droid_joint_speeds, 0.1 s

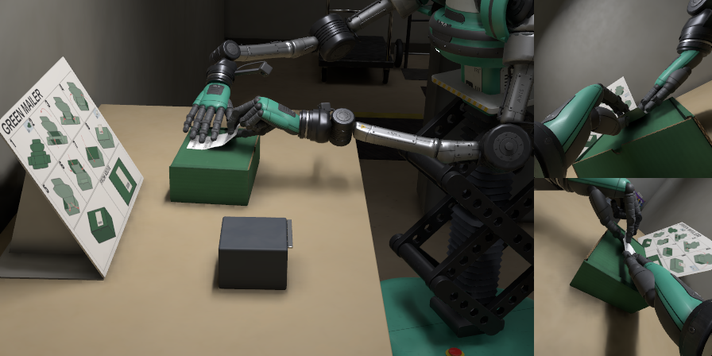R joints 60 14 -41 55 76 -57 -51, 653 -25 821, 11 21 -97, 43 87 24, 30, tips 56 104 74, 27 144 96, 4 153 101, -18 147 96, -40 123 85. L joints 22 21 -28 96 -38 -11 66, 641 84 887, 78 -30 -55, -54 13 -83, 0, tips 15 -41 124, 24 -51 125, 6 -53 124, -10 -43 56, -22 -42 51. Torso joints 231. Base. Camera 1049 1616 1446, -28 -88 -39, -96 29 2

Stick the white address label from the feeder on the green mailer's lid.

[-0.02, -0.10, 0.03, -0.24, 0.04, 0.08, -0.22, 0.69, 0.000, 0.000, 0.000, 0.000, 0.000, 0.000, 0.000, 0.000, 0.000, 0.000, 0.000, 0.000, 0.000, 0.000, 0.000, 0.01, -0.01, 0.00, -0.02, 0.00, 0.01, 0.00, 1.00, 0.000, 0.000, 0.000, 0.000, 0.000, 0.000, 0.000, 0.000, 0.000, 0.000, 0.000, 0.000, 0.000, 0.000, 0.000, 0.000, 0.000, 0.000, 0.00]
